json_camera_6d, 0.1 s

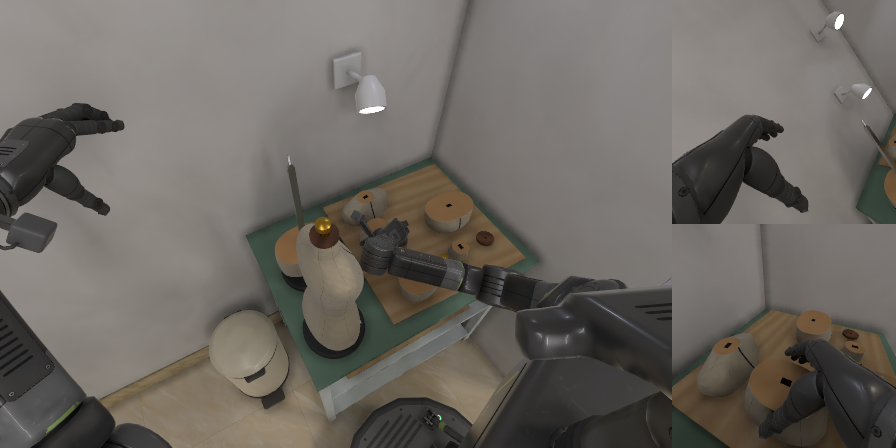R 131 25 1029, -22 8 97, 83 -50 23, 96, tips 15 -14 122, 21 108 124, 4 108 124, -13 109 121, -28 104 102. L -315 -80 480, 12 4 99, -11 99 -3, 96, tips 15 12 123, 21 -106 124, 4 -106 125, -13 -107 122, -28 -104 102. Base. Camera 1640, -3 -60 -80
{"right": {"position": [0.131, 0.025, 1.029], "rotation": [-0.506, -0.862, -0.042, 0.835, -0.501, 0.228], "gripper": 0.096, "thumb": [0.015, -0.014, 0.122], "index": [0.021, 0.108, 0.124], "middle": [0.004, 0.108, 0.124], "ring": [-0.013, 0.109, 0.121], "little": [-0.028, 0.104, 0.102]}, "left": {"position": [-0.315, -0.080, 0.480], "rotation": [0.987, 0.107, -0.121, -0.111, 0.993, -0.027], "gripper": 0.096, "thumb": [0.015, 0.012, 0.123], "index": [0.021, -0.106, 0.124], "middle": [0.004, -0.106, 0.125], "ring": [-0.013, -0.107, 0.122], "little": [-0.028, -0.104, 0.102]}, "base": [0.000, 0.000, 0.000]}

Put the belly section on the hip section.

{"right": {"position": [0.131, 0.031, 1.036], "rotation": [-0.506, -0.862, -0.043, 0.835, -0.501, 0.228], "gripper": 0.096, "thumb": [0.016, -0.014, 0.122], "index": [0.021, 0.107, 0.124], "middle": [0.004, 0.108, 0.124], "ring": [-0.013, 0.108, 0.121], "little": [-0.028, 0.107, 0.101]}, "left": {"position": [-0.315, -0.080, 0.480], "rotation": [0.987, 0.107, -0.121, -0.111, 0.993, -0.026], "gripper": 0.096, "thumb": [0.015, 0.012, 0.123], "index": [0.021, -0.106, 0.124], "middle": [0.004, -0.106, 0.125], "ring": [-0.013, -0.107, 0.122], "little": [-0.028, -0.104, 0.102]}, "base": [0.000, 0.000, 0.000]}
